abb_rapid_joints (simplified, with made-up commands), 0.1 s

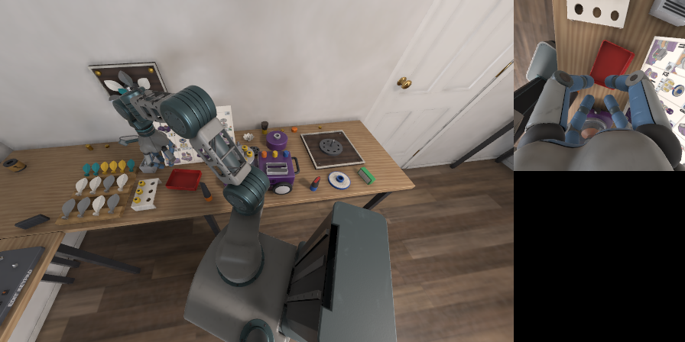R joints 77 -68 26 85 -1 70 88, 518 -228 213, -1 1 -100, -12 -99 0, 33, tips 0 -26 158, 26 0 158, 0 26 157, -26 0 158. Torso joints 573. Base. Head -69 52. Camera -33 93 778, 22 -57 -79, -93 -36 0
MoveAbsJ [76.8,-67.6,26.3,84.8,-0.6,69.6,87.9], v10, fine, tool0;
g_MoveTo 33.1;
Set_thumb [0.0,-26.4,157.9];
Set_index [26.4,0.0,157.8];
Set_middle [0.0,25.7,157.5];
Set_ring [-26.1,0.0,157.6];
Set_torso [572.8];
Set_base [0.0,0.0,0.0];
Set_head [-69.0,52.0];

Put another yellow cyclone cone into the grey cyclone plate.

MoveAbsJ [68.6,-62.3,34.1,78.2,-0.1,67.6,94.9], v400, fine, tool0;
Set_thumb [0.0,-26.3,157.9];
Set_index [26.5,0.0,157.8];
Set_middle [0.0,24.9,157.4];
Set_ring [-25.4,0.0,157.5];
Set_base [-0.1,0.0,0.0];
